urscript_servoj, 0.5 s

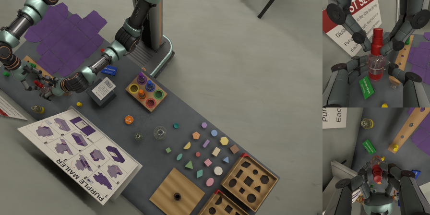R joints 64 -17 39 10 -91 166, 696 20 264, 12 35 -93, -85 -45 -28, 13, tips 0 -16 145, 12 15 146, -12 14 145. L joints 31 -6 77 39 -69 18, 696 42 222, 53 -66 -54, -85 -44 -30, 31, tips 0 24 145, 12 -24 146, -12 -24 146. Torso joints 843. Base. Camera 564 644 1303, -13 -10 -99, -62 78 0
servoj([1.1239, -0.3042, 0.6740, 0.1794, -1.5922, 2.9026]) # right
rq_move(228) # right
set_thumb([0.000, -0.016, 0.145]) # right
set_index([0.012, 0.015, 0.146]) # right
set_middle([-0.012, 0.014, 0.145]) # right
servoj([0.5363, -0.0983, 1.3388, 0.6766, -1.2046, 0.3114]) # left
rq_move(193) # left
set_thumb([0.000, 0.024, 0.145]) # left
set_index([0.012, -0.024, 0.146]) # left
set_middle([-0.012, -0.024, 0.146]) # left
set_torso([0.843])
set_base([0.000, 0.000, 0.0000])

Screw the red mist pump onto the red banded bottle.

servoj([1.1132, -0.3044, 0.6951, 0.1794, -1.5994, 2.5047]) # right
rq_move(197) # right
set_thumb([0.000, -0.025, 0.145]) # right
set_index([0.012, 0.024, 0.146]) # right
set_middle([-0.012, 0.023, 0.146]) # right
servoj([0.5356, -0.0975, 1.3396, 0.6784, -1.2040, 0.3124]) # left
rq_move(223) # left
set_thumb([0.000, -0.006, 0.131]) # left
set_index([0.012, -0.001, 0.137]) # left
set_middle([-0.012, 0.000, 0.137]) # left
set_base([0.000, 0.000, 0.0001])
